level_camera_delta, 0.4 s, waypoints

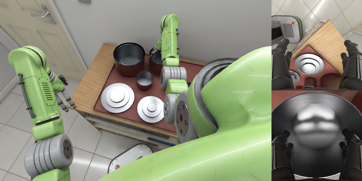R 172 644 617, 0 100 0, -96 0 26, 126, tips 18 -72 146, 18 69 148, -18 69 148, -18 -72 147. L -346 560 289, 0 100 0, -50 0 87, 126, tips 18 74 147, 18 -74 147, -18 -74 147, -18 74 147. Base. Head -30 60. Camera 740, 0 87 50, 100 0 0

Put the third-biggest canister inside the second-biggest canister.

R488402501500500500501t500488495i500515494m500514494r500487494 L500500499500500500500 B500500500
